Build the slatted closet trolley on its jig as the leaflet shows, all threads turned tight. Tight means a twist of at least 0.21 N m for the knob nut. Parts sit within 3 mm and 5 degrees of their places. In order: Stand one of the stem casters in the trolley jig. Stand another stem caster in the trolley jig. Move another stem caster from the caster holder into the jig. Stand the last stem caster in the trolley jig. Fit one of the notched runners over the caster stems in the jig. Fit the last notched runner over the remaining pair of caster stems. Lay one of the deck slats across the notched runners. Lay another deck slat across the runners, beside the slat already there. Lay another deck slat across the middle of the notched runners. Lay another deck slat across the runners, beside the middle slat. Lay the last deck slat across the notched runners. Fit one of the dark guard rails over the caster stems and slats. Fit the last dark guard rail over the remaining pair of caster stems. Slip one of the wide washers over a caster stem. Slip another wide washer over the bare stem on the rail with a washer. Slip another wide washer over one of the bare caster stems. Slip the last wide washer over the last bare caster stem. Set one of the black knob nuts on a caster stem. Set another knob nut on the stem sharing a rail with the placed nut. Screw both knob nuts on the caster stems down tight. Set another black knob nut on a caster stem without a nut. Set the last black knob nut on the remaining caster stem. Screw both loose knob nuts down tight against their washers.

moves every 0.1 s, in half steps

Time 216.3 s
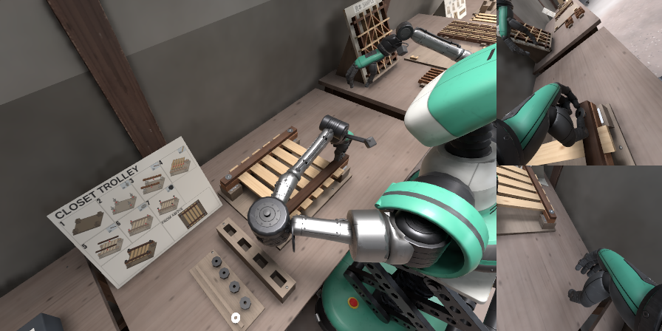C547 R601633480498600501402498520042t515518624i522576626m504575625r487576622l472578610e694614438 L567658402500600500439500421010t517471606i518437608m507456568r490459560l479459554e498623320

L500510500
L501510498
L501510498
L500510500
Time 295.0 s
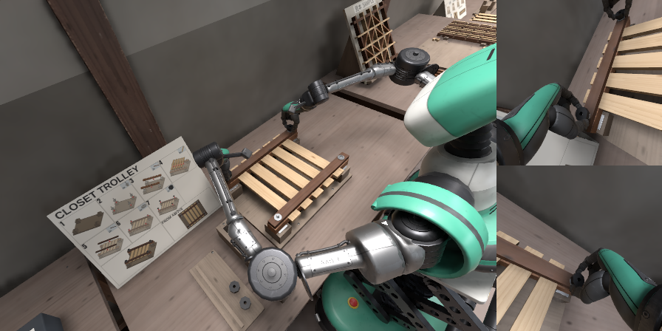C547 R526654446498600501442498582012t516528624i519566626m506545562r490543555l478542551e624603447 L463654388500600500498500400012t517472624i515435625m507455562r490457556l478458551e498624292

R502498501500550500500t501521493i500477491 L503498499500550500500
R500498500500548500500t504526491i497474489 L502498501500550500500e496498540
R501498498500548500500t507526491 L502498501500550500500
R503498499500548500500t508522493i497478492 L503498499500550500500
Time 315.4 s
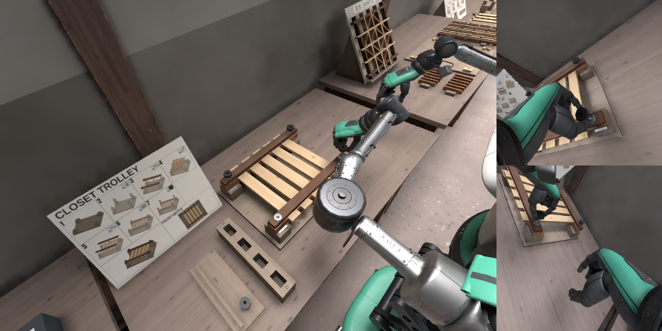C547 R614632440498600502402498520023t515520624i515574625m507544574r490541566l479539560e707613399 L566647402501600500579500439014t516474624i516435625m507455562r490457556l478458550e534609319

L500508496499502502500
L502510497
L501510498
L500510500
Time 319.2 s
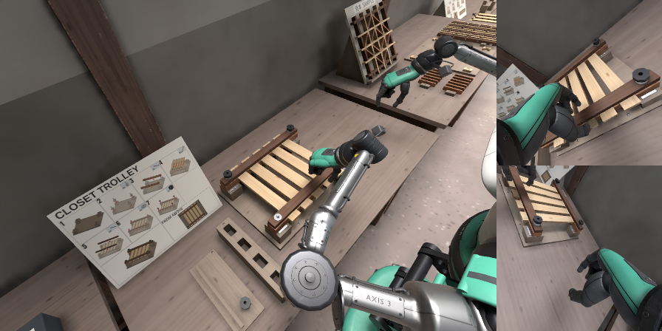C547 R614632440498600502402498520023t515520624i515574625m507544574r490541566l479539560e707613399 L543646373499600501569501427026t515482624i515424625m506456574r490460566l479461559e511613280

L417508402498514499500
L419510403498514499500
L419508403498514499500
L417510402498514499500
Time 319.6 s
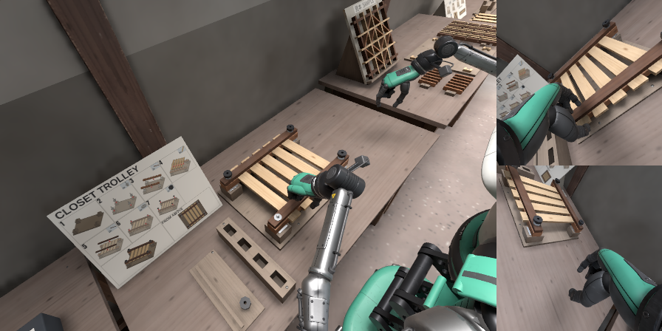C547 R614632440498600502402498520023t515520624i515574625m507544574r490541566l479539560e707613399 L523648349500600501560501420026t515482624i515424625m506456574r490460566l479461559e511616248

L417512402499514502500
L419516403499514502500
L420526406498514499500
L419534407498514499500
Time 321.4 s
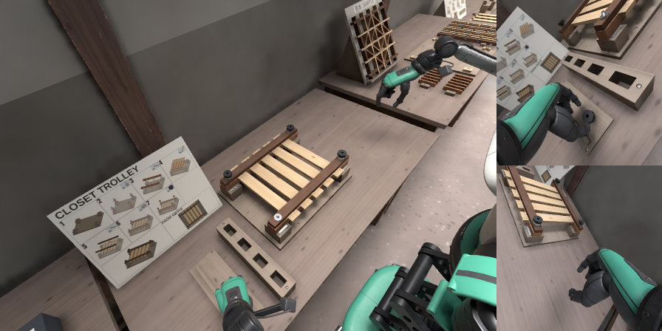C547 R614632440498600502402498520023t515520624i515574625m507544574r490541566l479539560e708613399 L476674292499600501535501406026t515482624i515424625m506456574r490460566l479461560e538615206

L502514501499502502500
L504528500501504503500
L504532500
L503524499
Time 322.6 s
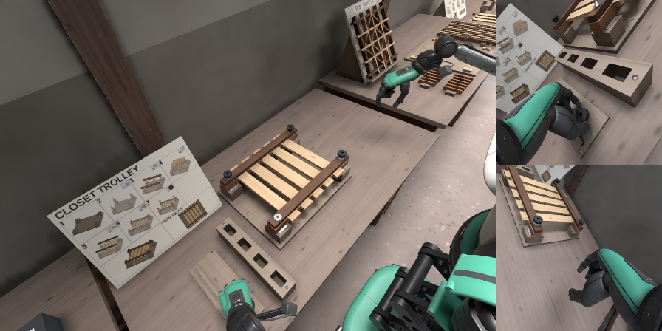C547 R614632440499600502402498520023t515520624i515574625m507544574r490541566l479539560e708613399 L476680292498600501533501406019t516476624i516429625m506456574r490460566l479461560e538615207

Li499504500
Lt500496500i500505500
Lt500496500i500505500
Lt500501500i500501500
Lt501495499i501506499r500500499
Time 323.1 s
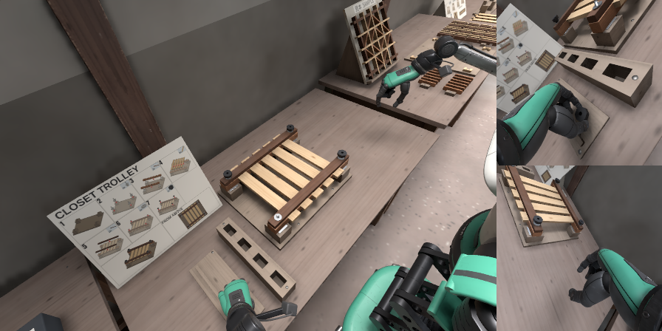C547 R614632440499600502402498520023t515520624i515574625m507544574r490541566l479539560e708613399 L476680292498600501533502406015t515474625i515432626m506457574r490460566l479461560e538615207

Lt501490497i502511497m500500497r500500497l500500497
Lt501485496i502514496l501500497
Lm500500497r500500497
Lt501486496i501514496m500500497r500500497l501499497
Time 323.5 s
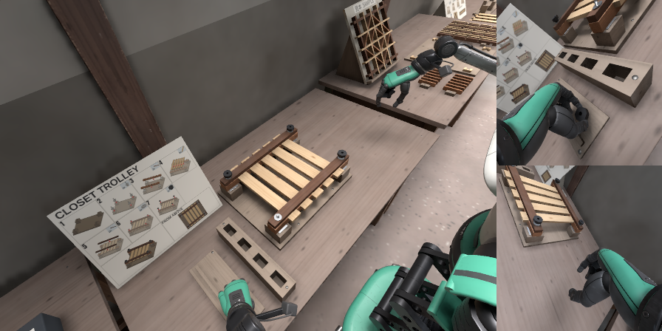C547 R614632440499600502402498520023t515520624i515574625m507543574r490541566l479539560e708613399 L476680292498600501533501406013t515473624i516433625m506456571r490460563l479461557e538615207

Lm500500497r500500497
Lm500500497r500500497
Lm500500497r500500497l500500498
hold
Lm500500497r500499497l500500498
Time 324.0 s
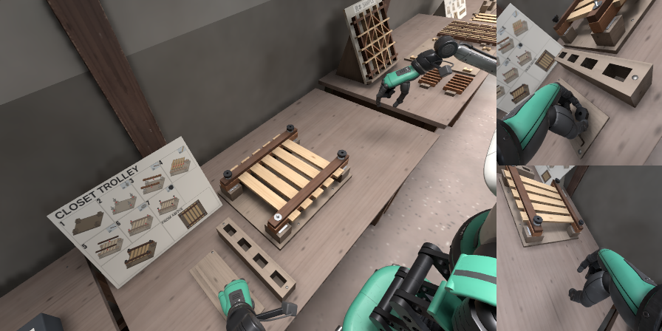C547 R614632440499600502402498520023t515520624i515574625m507543574r490541566l479539560e708613399 L476680292498600501533501406013t515473624i515433625m506456566r490460559l479460553e538615207

R497500498500498500500t500498500i500502500 L500496500
R486502489500490500500 L502480501500498500500
R473506476500480500500 L505460508500494500500m500499498r499499499l500499499
R455510463500468500500 L514444523500480500500
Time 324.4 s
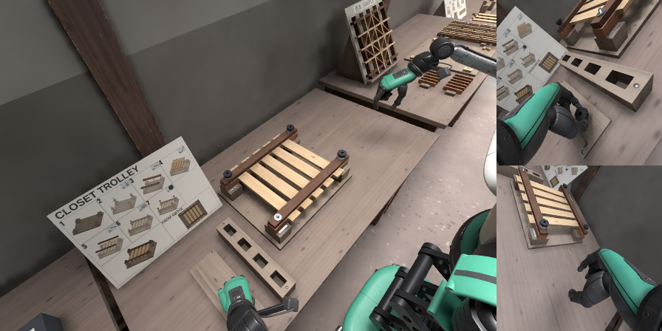C547 R610633437499600502400498510026t515518624i515575625m507544574r490541566l479539560e706612400 L477674293498600501537502407013t515473624i515433625m506456564r490459557l479459552e538615206

R438514452500458500500 L522438540500466500500
R425516442499450502500 L531440557498452499500r500498499l500499499
R418518435497446501500e438484535 L536446567499444497500
R415518433498442499500e424480535 L538454571501440498500
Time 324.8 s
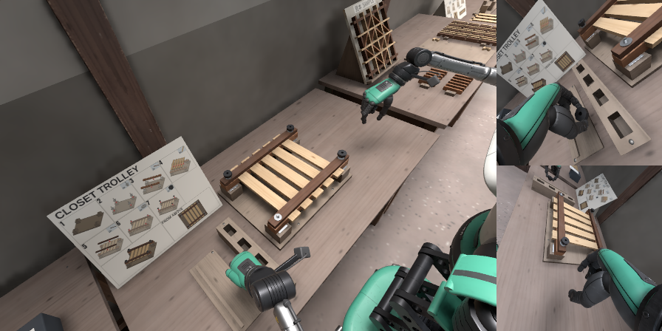C547 R594637424498600501404499472026t515518624i515575625m507544574r490541566l479539560e695610406 L484662305499600500567501426013t515473624i515433625m506455563r490457556l478458551e536614208

R415518433500442500500e416484533 L537460573500438500500
R415520433499442502500e409488529 L537464573502436501500
R416520434499442502500 L540466572502438501500
R423520438500448500500 L540468572500438500500
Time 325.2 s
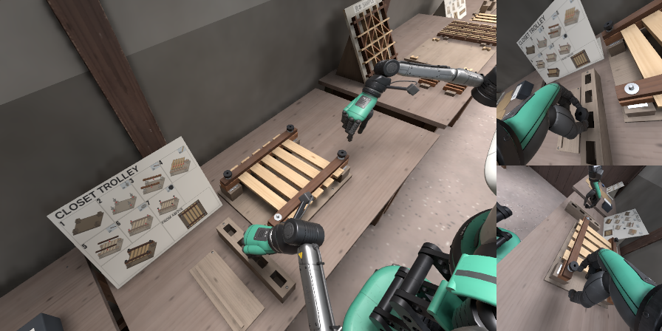C547 R575641409498600501424499435026t515518624i515575625m507544574r490541566l479539560e676607412 L492655321499600501593501463013t515473624i515433625m506455563r490457556l478458551e523616222

R434518447500456500500 L537470573498438499500
R452520463499468502500 L537472573498438499500
R473524479499480502500 L541472570500440500500e461494643
R490516489e487502502 L540472565498446499500e477474629
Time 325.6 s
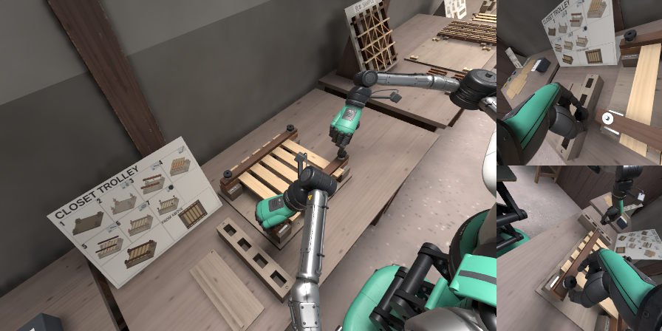C547 R566646402498600500440499420026t515518624i515575625m507544574r490541566l479539560e661609414 L500649336499600501600501506013t515473624i515433625m506455563r490457556l478458551e511618251

R499508497 L534476559498452499500e492444608
L525486544498462499500e503438579
L515494528500474500500e507448549
L508502514500486500500e505474526
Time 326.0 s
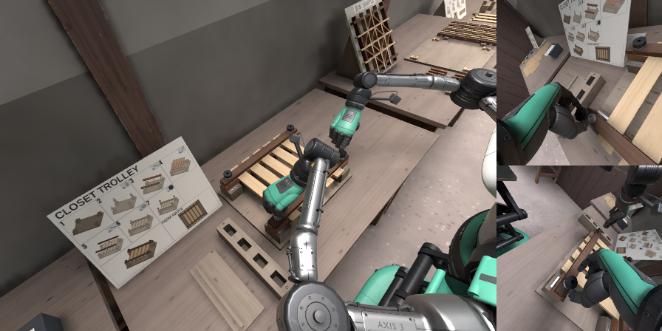C547 R566646402498600500439499420026t515518624i515575625m507544574r490541566l479539560e661608414 L504646344499600501595500531013t515473624i515433625m506455563r490457556l478458551e510607268

L502502504e503484507
Le503486499
L501500498
hold
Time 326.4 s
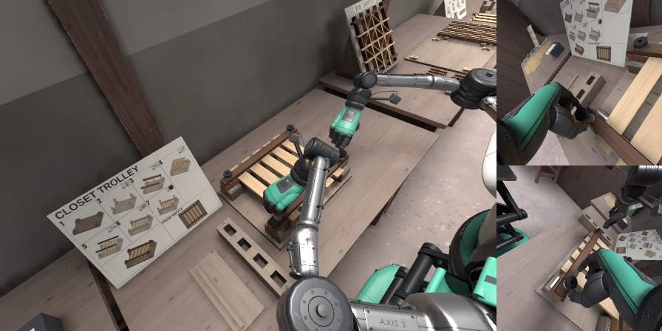C547 R566646402498600500439499420026t515518624i515575625m507544574r490541566l479539560e661608414 L504647344499600501595500532013t515473624i515433625m506455563r490457556l478458551e511604269

hold
hold
R500502500t500501500 L500502500
R498506499t501509499i501492499m500500499r500500499l500500499 L501504498e501494498
R498510499t501502500i500499500m499500500r500499500l501500500 L501508498499500497500e502488497
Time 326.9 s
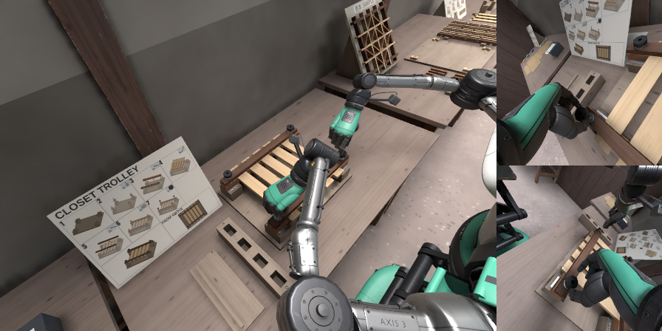C547 R566647402498600500439499420021t515522624i516572625m507544574r490541565l479539559e661609414 L504648344500600500595500532013t515473624i515433625m506455563r490457556l478458551e511603269

R500510500t500507499i500494499l500500499 L501508498
R500512500t499497501i499502501m500500501r500500501l500500501 L500508500
R500512500t500498501 L500508500e501492498
R500510500 L500508500e503486499
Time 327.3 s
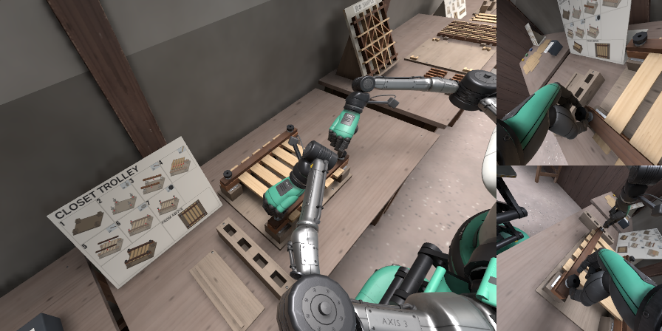C547 R566650402498600500439499420022t515521625i515573625m506543574r490540566l479539560e661610414 L504650344501600500595499532013t515473624i515433625m506455563r490457556l478458551e511602269

R500510500 L501508498e501494498
R501510498 L502508501e501492498
R501512498 L500510500e501494498
R500508500 L500508500e501494498
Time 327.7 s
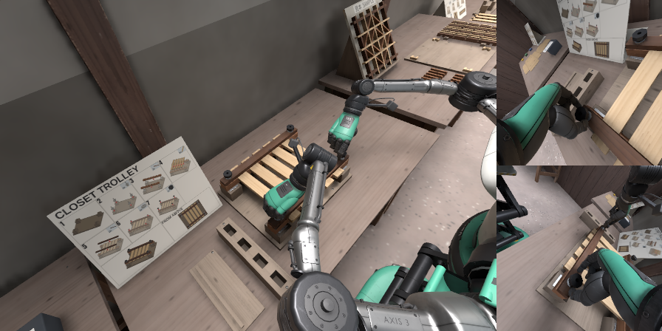C547 R566652402498600500439499421022t515521625i515573626m507543574r490540566l479539560e661611414 L505652344501600500595499532013t515473624i515433625m506455563r490457556l478458551e511600269

R500504500 L501510498e502492501
R501504498 L501508498e503488499
L500508500e501492498
Le501492498
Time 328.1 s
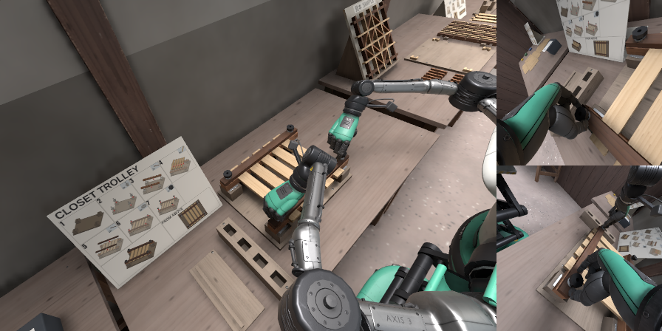C547 R566653402498600500439499421022t515521625i515573626m507543574r490540566l479539560e661611414 L504653344501600500595499532013t515473624i515433625m506455563r490457556l478458551e512598269

hold
R500498500 L500500500
hold
R500498500
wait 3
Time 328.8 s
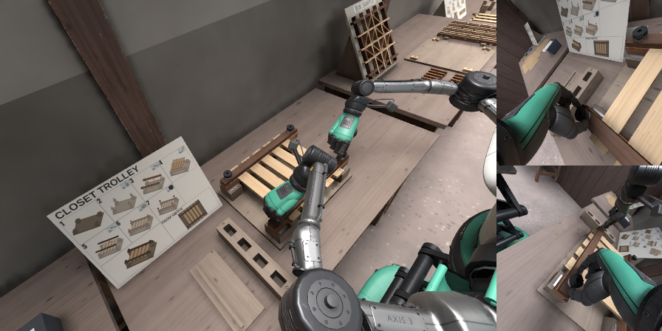C547 R566653402498600500439499421022t515521625i515573626m507543574r490540566l479539560e661611414 L504653344501600500595499532013t515473624i515433625m506455563r490457556l478458551e512598269

R500500500500504500500t500507500i500494500 L501498498500506500500t501484496i503516495
R500500500500508500500 L501498498502508501500t501481495i503519494
R502498501500508500500i500494500 L501498498502508501500
R503498499500512500500t500501500i500494500 L501498498500512500500
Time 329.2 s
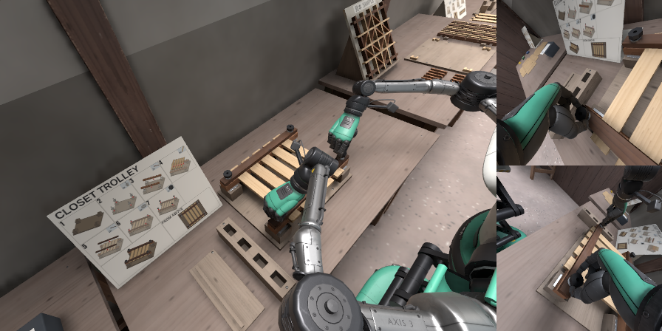C547 R566653402498600500435499424015t515525625i515568626m507543574r490540566l479539560e662611414 L505653344500600501596500526013t515472624i515433625m506455563r490457556l478458551e512598267

R501498498500540500500i500494500 L500498500500548500500
R500500500500574500500t501509498i501492498m500500499r500500499l500500499 L500498500501586498500
R501500498500590500500t502518495i502486495m500500497r500500497l501500497e559476492 L501498498501604498500
R501498498502594501500t502524493i503480493 L501498498502608501500
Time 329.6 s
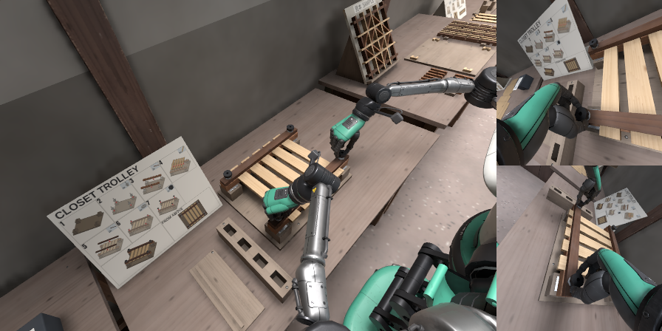C547 R566653402499600501406499466013t514527625i515566625m507544573r490540565l479539558e671608413 L504653344501600500594499466013t515472624i515433625m506455563r490457556l478458551e512602254

R501498498501594503500t503522493m500500497r500500497 L501498498502610501500
R500498500501594503500m500500497r500500497l501500497 L501498498501608498500
R500498500499590502500m500500497e496472495 L500498500501606498500e513520445
R500498500499588502500m500500497r500500497 L500498500504602498500
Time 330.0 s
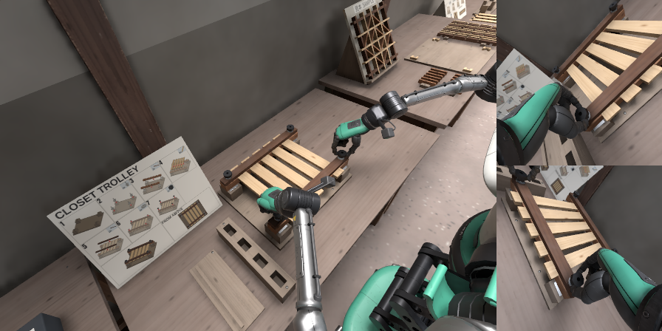C547 R566653402498600500405498532012t514528624i515567625m507544569r491540561l480539555e675603412 L504653344500600499543499410013t515472624i515434625m506455563r490457556l478458551e515608238

R502498501502586501500m500500497r500500497l500500498 L500498500504600498500
R502498501503586499500e444470499 L500500500502598497500
R500498500501588498500t503520494m500500497r499500497l500500498 L500500500501602498500
R500498500500590500500 L500498500501606498500e483498551
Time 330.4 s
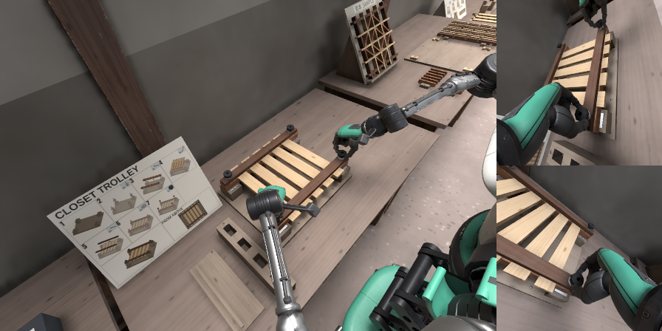C547 R566653402498600500443499582012t515528624i515567626m507544566r490540558l479539553e664597411 L504653344500600500471500404013t515472624i515433625m506455563r490457556l478458551e514610239

R500498500500592500500m500500497r499501498l500501498 L502498501501608498500
R502498501500594500500e409478484 L502498501501610498500e481492587
R500498500501594498500 L502500501501610498500
R500498500501594498500t502520494m500501499r500501499l500501500e412480471 L502500501499610497500t500481494
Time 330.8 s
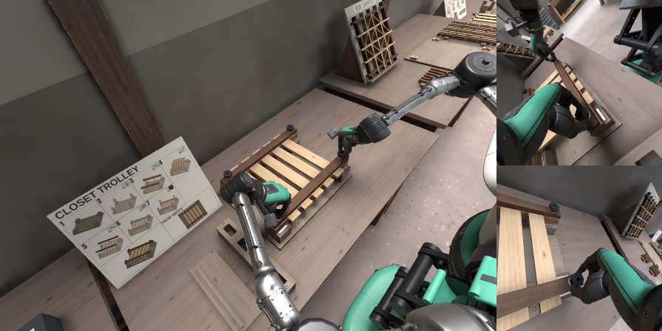C547 R566653402497600500499500600012t515528624i515567626m507544563r490541557l479540552e647593408 L504653344499600501416500445013t515472624i515434625m506455563r490457556l478458551e510609256

R501498498501572498500t501509498i502490498e435476472 L503498499498584499500t500491498i502509498
R501498498501538498500t500499500i500501500m500500501r500499500l500499500e464476478 L503498499498544499500t500501500i500499500
R503498499500486500500m500499501r500499501l500499500e510474492 L503498499498488499500
R502498501498432499500t501499500i500502500 L503500499497434501500t500501500i500498500
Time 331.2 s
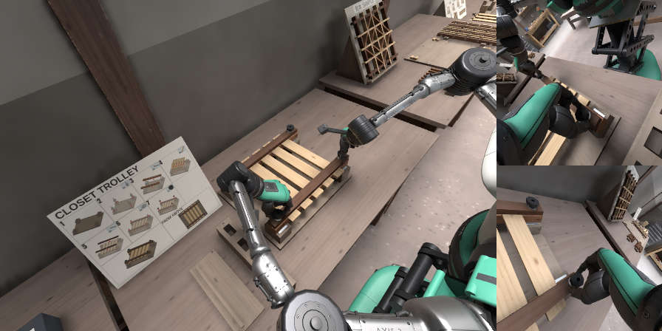C547 R566653402497600501519500598015t515525625i515568626m507544564r490540557l478540552e639588404 L504653344500600501405501468016t515475624i515432625m506455563r490457556l478458551e510609265

R503498499499400497500t500498500i500502500 L503498499499400502500t500501500i500498500e506498407
R503500499501390498500t500497500i500503500 L501498498500390500500t501503500i500497500
R503500499500388500500t499495500i500504500m500500504r500500503l501499502 L501498498500388500500t501503500i500496500
R500500500500388500500m500500506r500499504l501499505e604536518 L500498500500388500500t500503500i500498500m500500502r500501501l500501501
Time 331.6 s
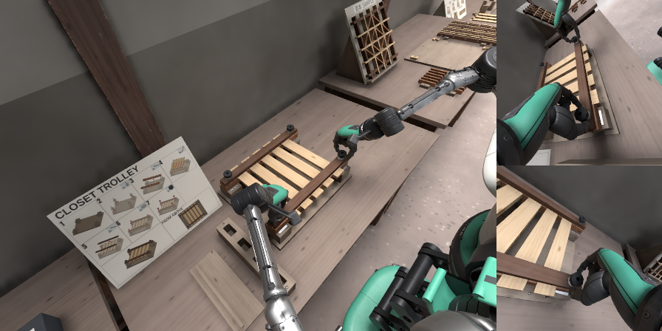C547 R566653402499600500443499582021t515522625i515572626m507543566r490540559l478539553e659591409 L504653344500600499456500410021t516478625i515428625m506455563r490457556l478458551e512609246

R500498500500392500500t499498500i500501500m500499507 L502498501502392501500m500501506r500501502
R500498500499398502500m499500506r500501504 L503498499502398501500r500502506l501502505
R500500500499402502500t500501500m499500504r500501504l500500502e556532501 L503500499502404501500m500500506r500501504l501501504
R499498502501406503500 L499498502502406501500m500500506l501501506e500486496
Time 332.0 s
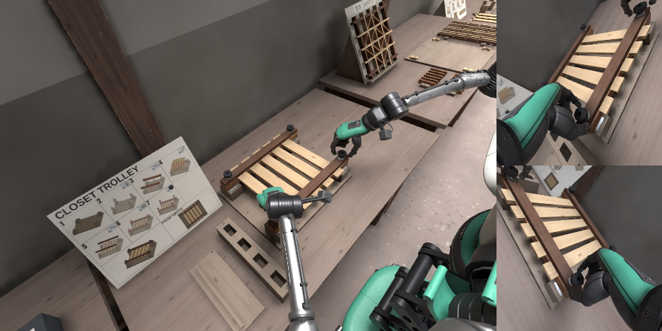C547 R566653402499600501403499523022t515521625i515573626m506543573r490540564l479539557e674598411 L505653344501600500527500404022t515479625i515428625m506456570r490459561l479460555e516610236

R499498502499410502500m500501502l500500502 L499498502499408502500r500502503l500501504
R500496500499408502500r500500502e495550511 L500496500499408502500r500502503l500501504
R500500500500404500500e473570516 L500502500499406502500r500501503l500500502
R499502502500400500500r500500501l500500501 L499500502499402502500m500500501r500500502
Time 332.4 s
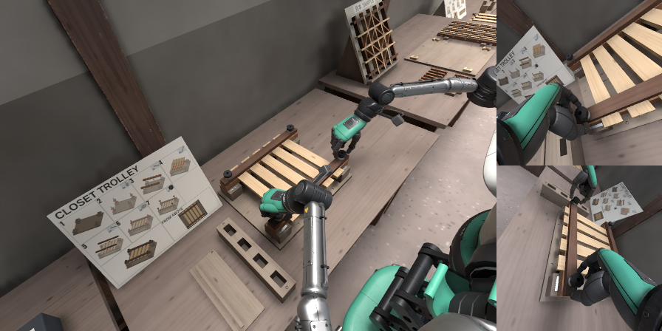C547 R566653402498600502410499457022t515521625i515573626m506544574r490540566l478539559e672607413 L505653344501600501582499443022t515479625i515428625m506457573r490461564l478461559e514606242

R499500502498394499500 L499498502499394502500e487460593
R500500500498390499500t500506500i500493500 L500500500499390502500t500494500i500505500r500499502
R498500499498388499500 L500498500496388502500e497470611
R499500497498410499500i500493500 L500498500496412502500i500505500
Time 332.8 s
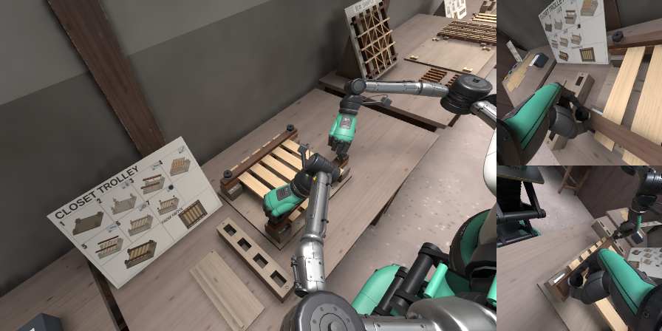C547 R566653402498600501467500406016t515525625i515568626m506544574r490540566l478539559e655613413 L504653344501600502599499517016t515474625i515431626m506457574r490460566l478461559e512599262

R501500498500450500500t500501499i500496499 L500500500496450502500t500495500
R501498498500506500500t500509498i501491498m500500499r500500499l501501499 L501498498497506501500t500498500
R501498498500564500500t501516496i503484495m500500497r500500497l501501498e557494507 L501498498500562500500t501491498i501508498m500500499r500500499l501500499e499504445
R503498499500598500500t502521494i503480493l501501497 L501498498500598500500t502484495i502516495m500500497r500500497l501500497
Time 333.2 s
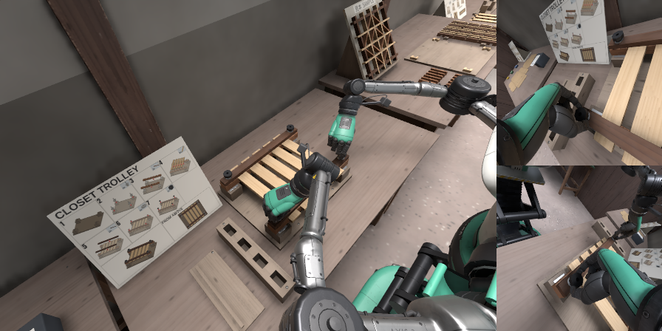C547 R566653402498600501451500413013t514527624i516566626m506544572r490540564l479539558e655613414 L504653344501600501600499500014t516473625i515433625m506457574r490460566l479461559e512599263

R503498499500610500500m500500497r500500497 L502498497500610500500t501479493i503520494
R501498498499610502500t504521494i503480493m500500497r500500497l501500498e583480495 L501498498500608500500m500500497r500500497e508532399
R501498498499604502500m500500497r500500497l500500498 L501498498501602498500i503520494m500500497r500500497l500500498
R503498499499598502500m500500497r500500497l500500498 L501498498503598499500m500500497l500500498
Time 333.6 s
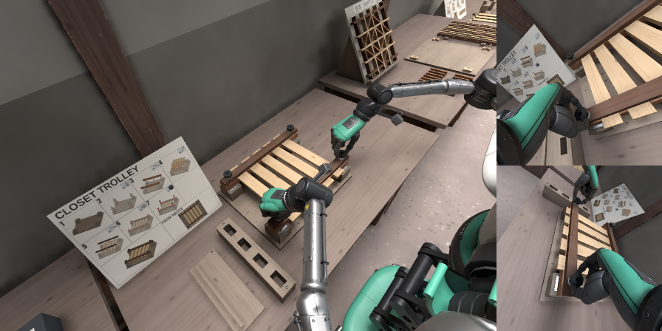C547 R566653402499600501404499471013t514527624i516566625m506544569r490540561l479540555e672609413 L505653344501600499572499431012t517472624i515433625m506457570r490460562l479461556e514605243

R501498498499596502500 L500498500503596499500t499481494m500500497r500500497l500500498
R501498498501594503500m500500497r500501497l500501498e510474495 L500498500503594499500m500500497r500500497l501499498
R501500498501594503500 L500498500503594499500
R501500498501596503500 L500498500501596498500m500500497r500499497l500499498
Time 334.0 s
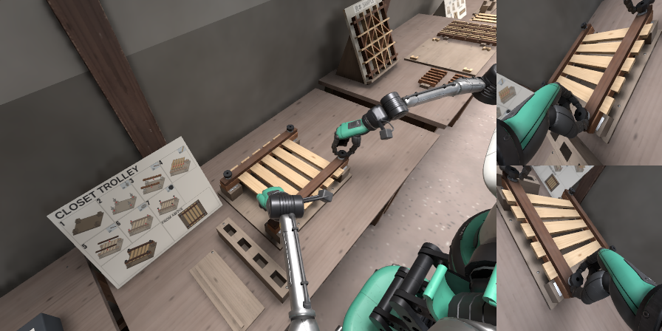C547 R566653402498600500408498538013t514527624i516566625m506544566r490541558l479541553e674605412 L505653344500600500512500401012t516472624i515433625m507457566r491460559l479460553e516609236

R500500500502600501500t505520494m500500497r500501498l500501498 L498498499501600498500e490498524
R500500500500604500500 L499498502501604498500
R498498499500608500500 L499498502501606498500m500499498r499499499l500499499
R498498499502610501500m500501499r499501499e394476489 L500498500501610498500
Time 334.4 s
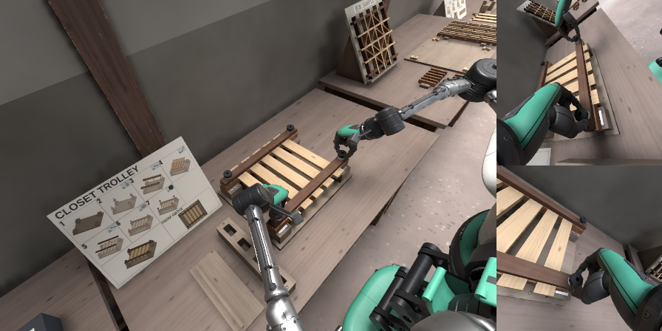C547 R567653402498600499459500591013t515527624i516566625m506544563r490542557l478542551e660601412 L504653344499600500441500420013t516472624i515433625m507456564r490459557l478459552e512609245

R498498499502610501500 L502498501502612497500
R499498497500610500500e395462468 L502498501501612498500m500499499r500499499l500500499e490494604
R499498497501592498500t502511497i501489497e417448460 L501498503501592498500t500489497i502511497
R498498499501554498500t500501500i500499500m500499500r501500500e452458471 L502498501498554499500t500499500i500501500m500500501r500501500l500500501
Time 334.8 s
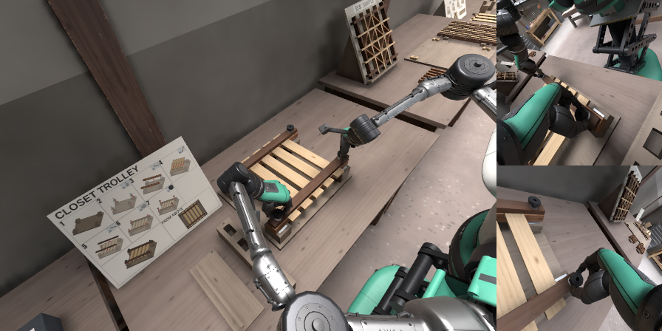C547 R566653401498600500528500596014t515527624i516566626m506545563r490542556l478542551e641593406 L504653344500600501403501477014t516472624i515433625m507455562r490458556l478458551e510608264

R500498500501502498500t500499500i500501500e495466485 L502498501498502499500t500501500i500499500m500501501r500501501l500500501
R502498501501446498500t500498500i500501500e540478504 L502498501497444501500t499501500i500498500
R502498501501406498500t501498500i500501500 L503498499499406502500t499501500i500498500
R503500499500392500500t500498500i500502500 L503500499500392500500t500502500i500497500
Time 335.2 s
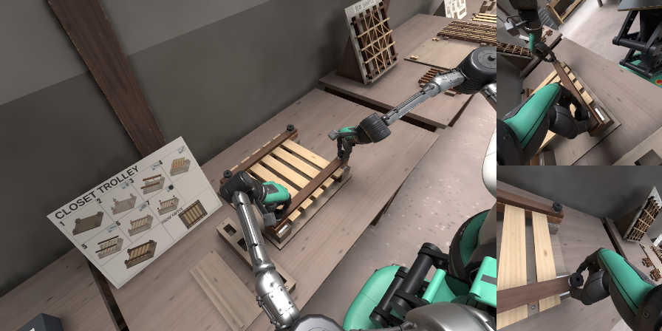C547 R566654402499600500494500600017t515524624i516569626m506544563r491542556l478542551e647590407 L504654344500600500416500446017t515475625i515431625m507456563r490459557l478458552e510609257

R500498500502390501500t500496500i500504500m500500504r500498502l500499501 L502496501502390501500t501503500i500496500e517500405
R503500499502392501500t500496500i500504500m500499506r499498506l500498505 L503498499502392501500t501503500
R503498499500394500500t500498500i499502500m500500506l500499504 L501496498502394501500i500499500m500500503r500500502l501501502
R500498500500398500500m500500506l500499503e578532504 L500498500502398501500t499501500m500500506l501501503
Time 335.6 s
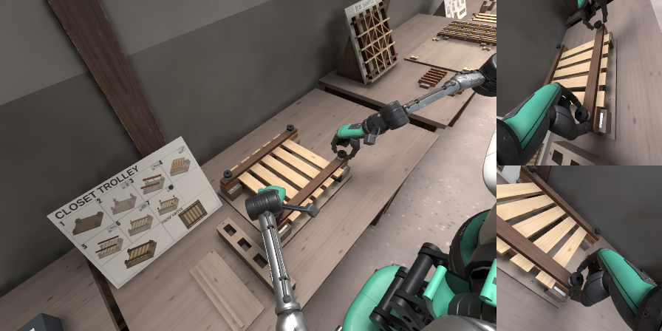C547 R567653402499600501425499566022t515521624i516573626m506543568r490540561l478540555e667596411 L504653344500600500479500402022t516478625i515427625m507456564r490459557l478459552e514609240

R500498500500402500500m500500506r500500502l500500502 L502498501502402501500m500501507r500501506l500500503
R499498502499406502500r500500502 L502498501502408501500m500500506l500501504
R499500502499410502500r500500502l501500502 L500500500500410500500m500500505r500500503l500501504
R499500502499410502500r500500502 L500500500499410502500m500500502r500500502e491480525
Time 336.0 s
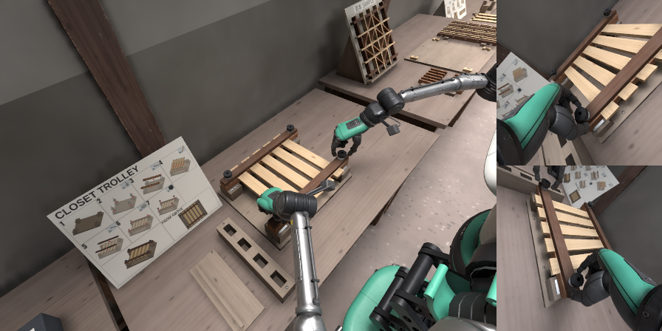C547 R566653402499600501400499503022t515521624i515573626m506543574r490540564l478540557e675602412 L505653344501600500546500411022t515478625i515428625m507456572r490460563l478460557e516608237

R499500502497410501500r500500502l501500502e479544511 L499498502499408502500m500500502r500500502l501501502
R500498500498406499500r500500502 L500498500499406502500e487464563
R500502500498398499500 L500502500497400501500r500500502
R497496501500392500500t500504500i500495500l500499501 L499498502498394503500t500496500i500503500l500500501e490458600
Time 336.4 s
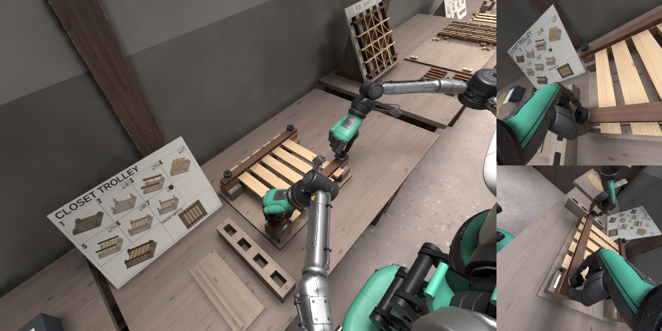C547 R566653402498600501428499431021t515521624i515572626m506543574r490540566l479540559e667609414 L505653344501600502595499470022t515478625i515428625m507457574r490460565l479461559e513602249

R500500500500390500500t500505500i500493500 L500500500496390502500t500494500i500505500
R501500498498398499500t500505500 L501498498496398502500i500505500
R501500498498434499500t500505500i500498499 L501498498497434501500t500495500i500505500e504488566
R501498498499470497500t500500499i500496499 L500498500497470501500t500498499i500502499
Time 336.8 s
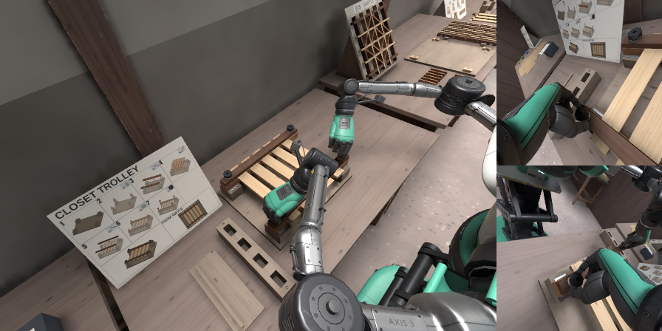C547 R566653402497600500479500402015t515526625i515568626m506543574r490540566l478539559e650613413 L504653344500600502596499529015t514474625i515432626m507457574r490460566l478461560e512597267

Rt500508498i501490497m500500499r500500499l500500499 L501498498t501491498i501509498m500500499r500500499l501500499
Rt501515496i502482495m500500497r500500497l501500497 Lt502483495i502515496m500500497r500500497l501500497
Rt502521494i504478493 Lt503479493i503519494
Rm500500497r500500497l501501497 Lm500500497r500500497
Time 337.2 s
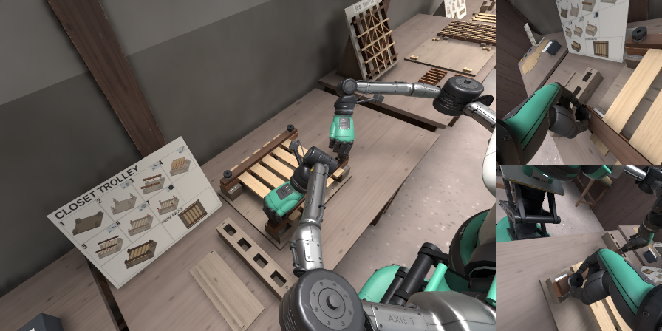C547 R566653402498600500480500402013t515526624i515565625m507543571r490540563l479539557e649613413 L504653344500600501595500531012t515472624i515433625m507456571r490460563l479461557e512597268

R500498500502510501500i503480494m500500497r500500497l501501497 L503498499500510500500i503519494m500500497r500500497l501500497
R500498500502550501500m500500497e548494506 L500498500500550500500t502480494m500500497
R500498500500590500500m500500497r500500497l500500498 L500498500501588498500m500500497r500500497
R503500499499608502500m500500497r500501497l500500498e597488503 L501498498501606498500m500500497r500500497l500500498
